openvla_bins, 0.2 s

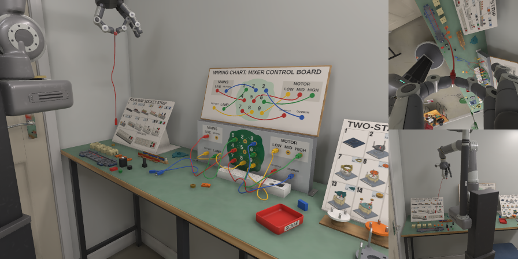R -327 -404 1058, 14 98 16, 92 -19 34, 5, tips 0 -16 158, 30 94 177, 0 12 160, -30 94 176. Base. Camera 416, -1 -98 -22

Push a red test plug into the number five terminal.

155 130 105 128 100 123 0 128 128 128 128 128 128 128 128 128 128 128 128 128 128 128
